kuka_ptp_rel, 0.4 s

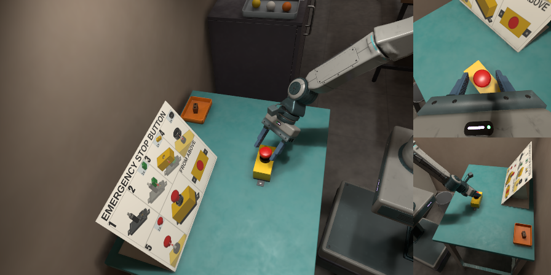R joints -25 21 -11 116 70 35 74, 538 251 100, 27 58 -77, 91 -42 0, 62. Torso joints 430. Base. Camera 349 817 893, 38 -52 -77, -87 -48 -11

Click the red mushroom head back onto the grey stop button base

PTP_REL {A1 -0.97, A2 -5.79, A3 -2.72, A4 -0.96, A5 -8.94, A6 3.96, A7 9.17}
